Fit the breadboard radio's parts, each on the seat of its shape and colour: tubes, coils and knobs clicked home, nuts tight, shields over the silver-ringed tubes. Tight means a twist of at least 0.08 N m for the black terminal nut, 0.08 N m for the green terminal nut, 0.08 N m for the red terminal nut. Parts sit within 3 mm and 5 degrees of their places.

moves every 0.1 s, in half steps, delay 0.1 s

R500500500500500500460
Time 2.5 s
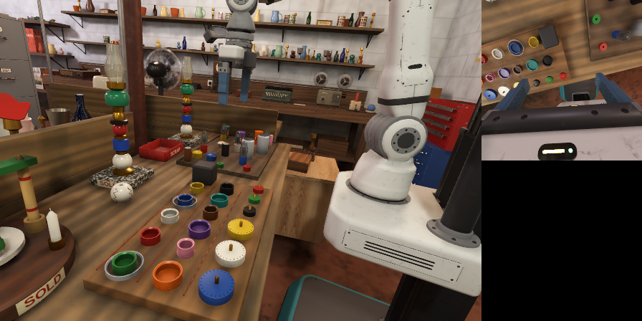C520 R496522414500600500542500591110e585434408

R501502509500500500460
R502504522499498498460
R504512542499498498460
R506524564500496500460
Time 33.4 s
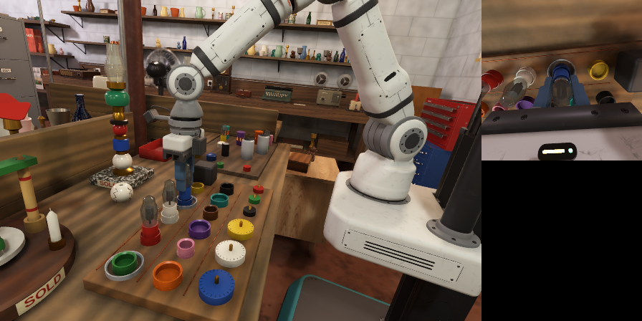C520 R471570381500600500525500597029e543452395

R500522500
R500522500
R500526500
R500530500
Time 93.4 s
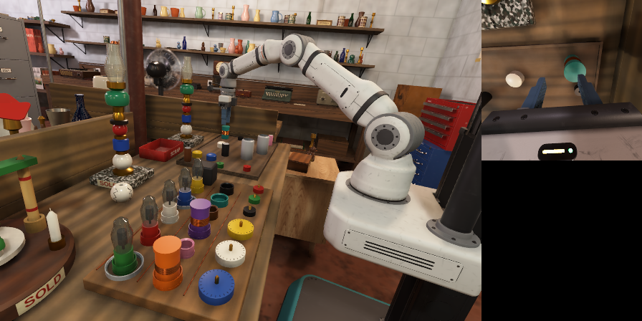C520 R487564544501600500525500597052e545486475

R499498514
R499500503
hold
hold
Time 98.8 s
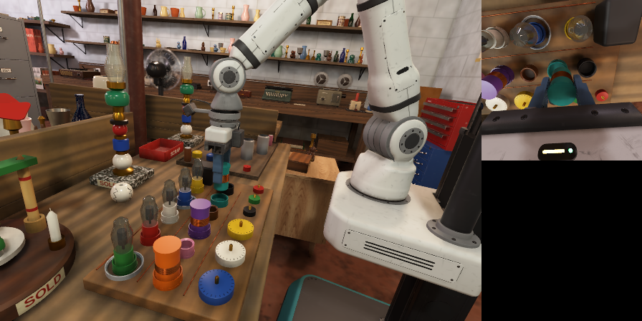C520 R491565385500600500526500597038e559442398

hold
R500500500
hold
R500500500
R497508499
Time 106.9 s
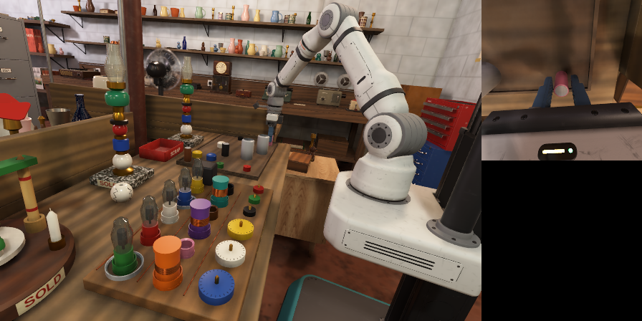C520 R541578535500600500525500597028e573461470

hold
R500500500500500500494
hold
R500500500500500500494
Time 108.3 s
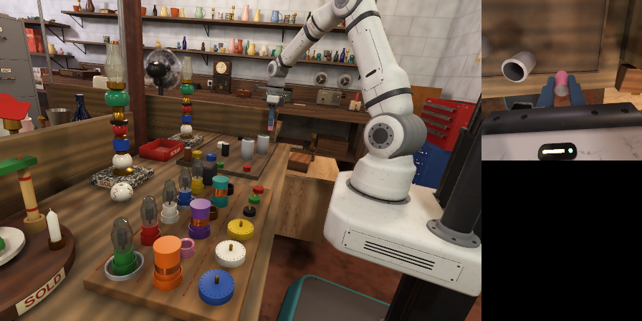C520 R537556522500600501525499597021e576449455

R469472395
R468478393
R466486394
R466490394
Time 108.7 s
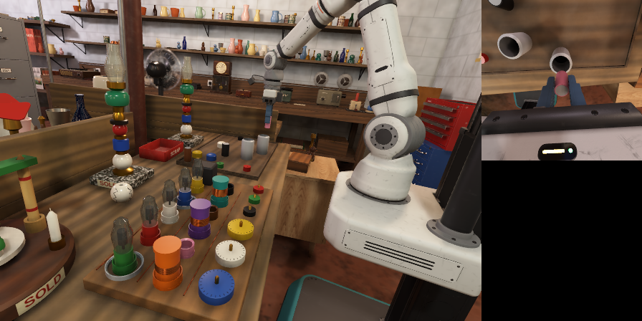C520 R530550500500600501525499597021e578441439

R467496391
R467498391
R466500394
R466500394
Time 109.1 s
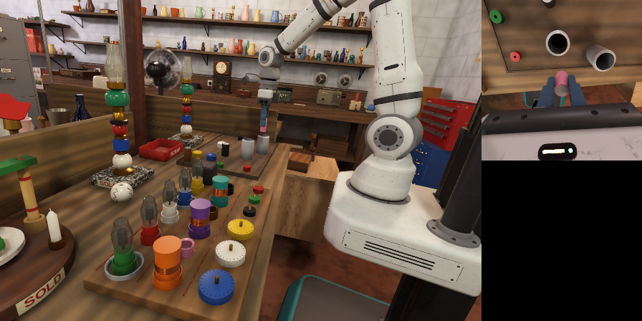C520 R523549477500600501525499597021e580437427

R465500392
R465500392
R466500394
R466500394
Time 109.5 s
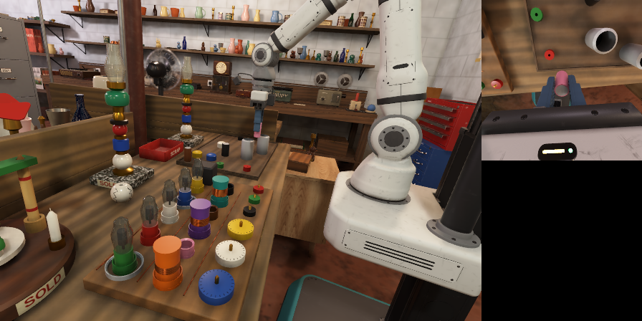C520 R516549454500600501525499597021e582435418

R465498392
R465498392
R465500392
R464500393
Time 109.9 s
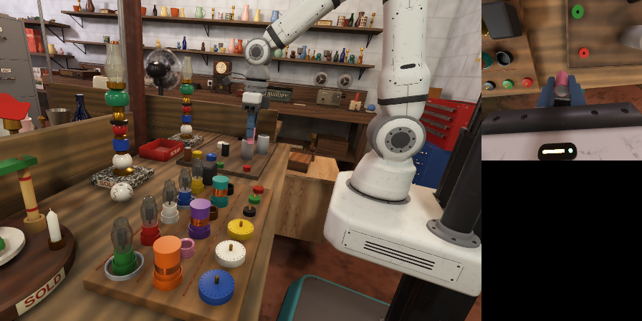C520 R509549431500600500525500597021e582434412

R464500393
R464500393
R463500392
R463500392
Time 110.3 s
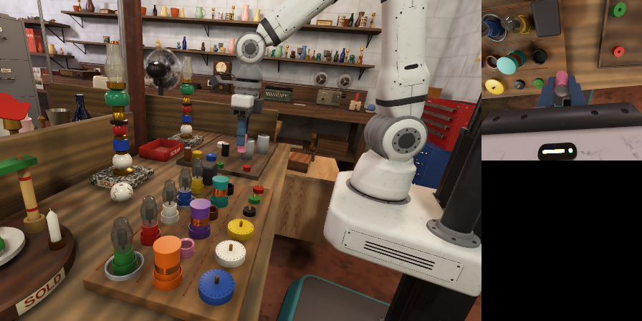C520 R502549409500600500525500597021e579435408

R463500392
R465500392500500500500
R463500392
R463500392
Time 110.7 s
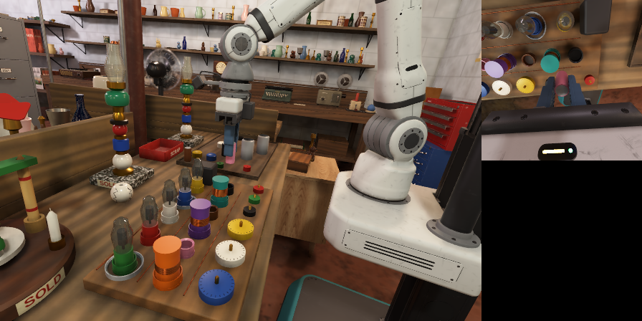C520 R495549386500600501525499597021e572437401

R463500392
R463500392
R464502391
R465506392
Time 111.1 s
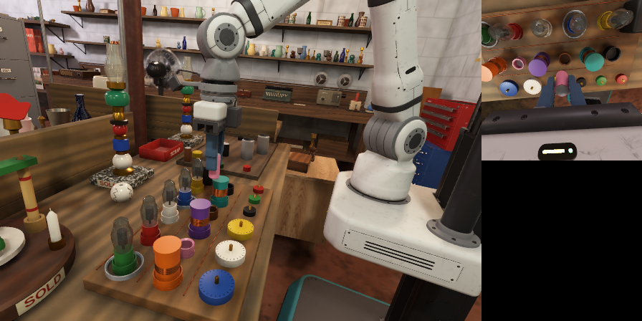C520 R488549363500600501525499597021e564441392

R468520400
R470538411
R477558435
R486568457
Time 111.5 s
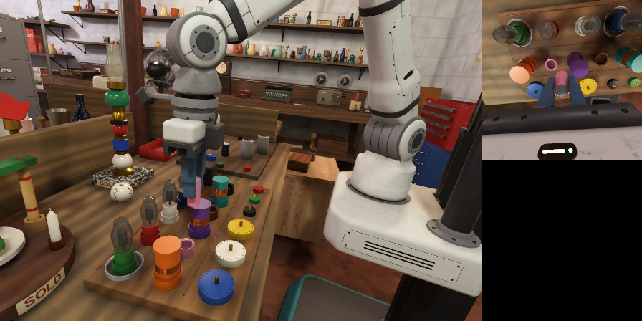C520 R481555342500600501525499597021e554448382

R492560479
R497542490
R500522500
hold
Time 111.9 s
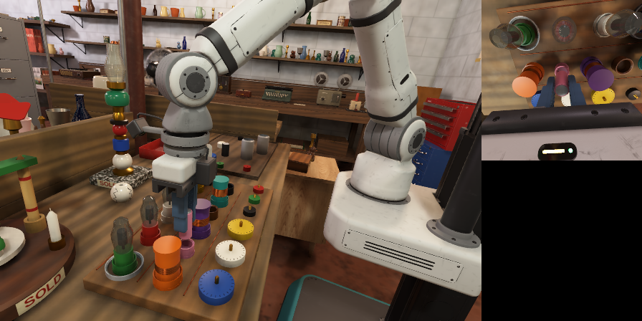C520 R480566338500600500525500597021e548454376

hold
hold
R500508500
R499516498
R499520498
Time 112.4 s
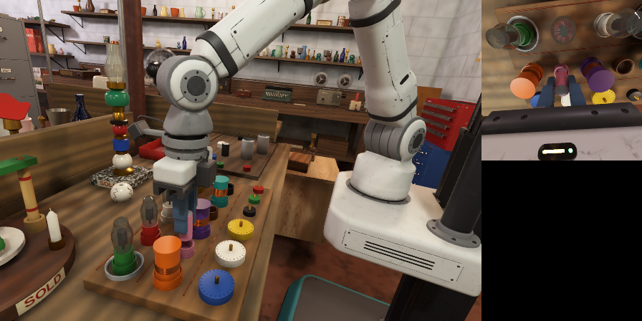C520 R480567338500600500525500597021e547455376

R500518500
R501522502
R500526500
R500520500
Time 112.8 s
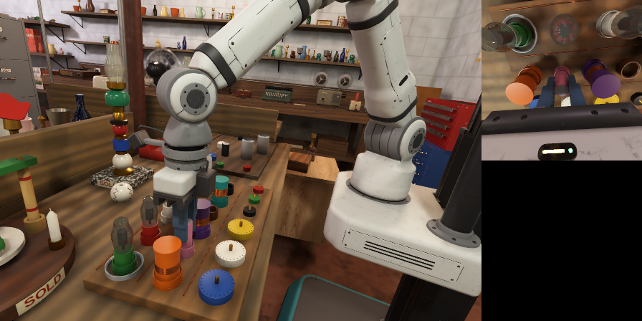C520 R480571338500600500525500597021e545456375

hold
hold
R500502500500500500510
hold
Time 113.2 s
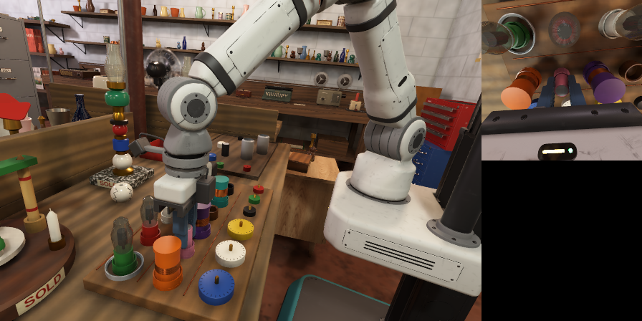C520 R480573338500600500525500597021e545457374

hold
hold
R500488500
R500472500
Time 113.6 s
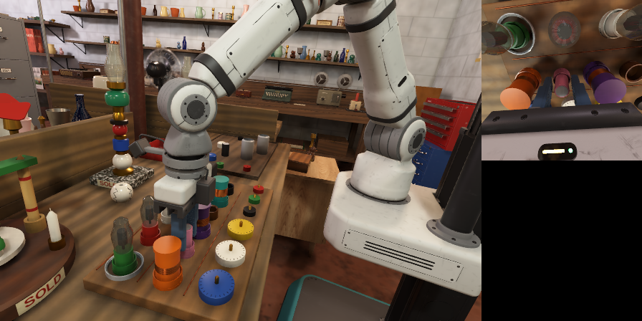C520 R480574338500600500525500597031e544457374

R499450503500498500507
R498436508500496500500
R496432528500494500500
R492438556501492497500
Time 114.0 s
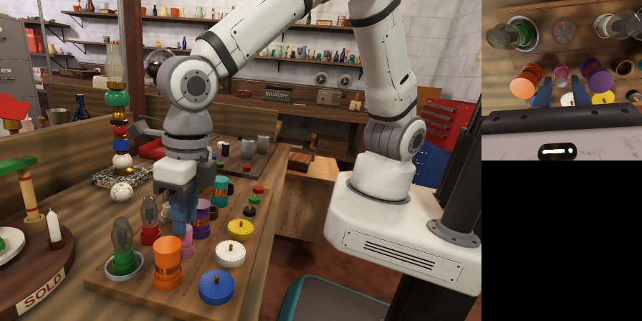C520 R480564339499600500524500597033e548454377

R486450581501488497500
R481464596500486500500
R481476605500486500500
R481484607500488500500
